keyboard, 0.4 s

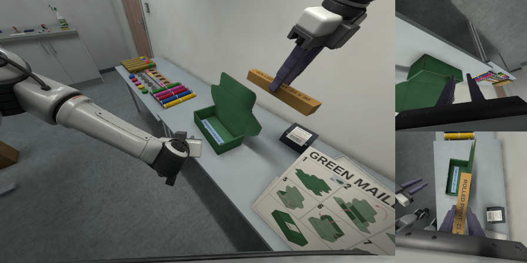R 236 188 355, -10 97 21, 90 0 43, 31. L -45 419 347, 6 64 76, -100 -1 8, 34. Base. Camera 571, 0 74 68, 100 0 0

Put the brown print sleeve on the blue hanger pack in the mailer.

R> a87 r8 w15 q1 x4
